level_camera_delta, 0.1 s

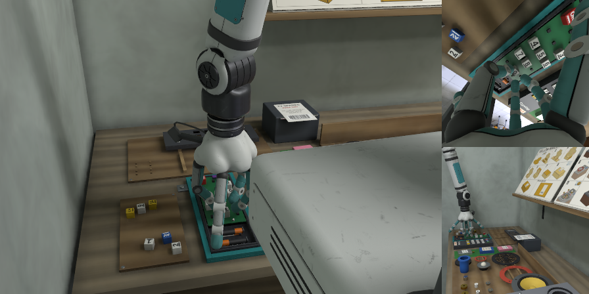R 9 421 599, 1 100 6, 98 -2 18, 20, tips 0 -18 147, 111 -36 131, 11 15 147, -11 15 147, -111 -36 131. Base. Camera 1289, 0 46 89, 100 0 0

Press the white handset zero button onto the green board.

R500500500500500500501t500500500i502500499m500500500r500500500l499500499 B500500500
